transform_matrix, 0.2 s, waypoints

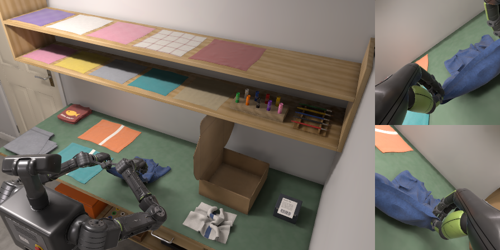R 572 -22 154, 20 -1 -98, 97 17 20, 0, tips 16 43 122, 21 58 125, 4 56 125, -13 53 122, -27 54 109. L 536 159 142, 22 -2 -98, -97 -9 -21, 0, tips 15 -45 122, 21 -52 125, 4 -55 125, -12 -49 122, -28 -50 109. Base. Camera -437 -850 1384, 72 38 -58, 46 -89 0
right matrix: -0.161 0.966 0.200 0.572 0.986 0.167 -0.014 -0.022 -0.047 0.195 -0.980 0.154; gripper: 0.000; thumb: 0.016 0.043 0.122; index: 0.021 0.058 0.125; middle: 0.004 0.056 0.125; ring: -0.013 0.053 0.122; little: -0.027 0.054 0.109
left matrix: 0.082 -0.973 0.216 0.536 -0.996 -0.089 -0.022 0.159 0.040 -0.213 -0.976 0.142; gripper: 0.000; thumb: 0.015 -0.045 0.122; index: 0.021 -0.052 0.125; middle: 0.004 -0.055 0.125; ring: -0.012 -0.049 0.122; little: -0.028 -0.050 0.109
base: 0.000 0.000 0.000

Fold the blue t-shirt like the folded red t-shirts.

right matrix: -0.162 0.968 0.194 0.577 0.986 0.167 -0.013 -0.022 -0.045 0.189 -0.981 0.151; thumb: 0.017 0.053 0.118; index: 0.020 0.050 0.122; middle: 0.005 0.053 0.124; little: -0.027 0.055 0.109
left matrix: 0.082 -0.974 0.211 0.541 -0.996 -0.089 -0.021 0.159 0.039 -0.208 -0.977 0.139; thumb: 0.016 -0.053 0.118; index: 0.020 -0.045 0.122; middle: 0.004 -0.050 0.123; ring: -0.012 -0.050 0.122; little: -0.027 -0.051 0.109
base: 0.001 0.000 0.000
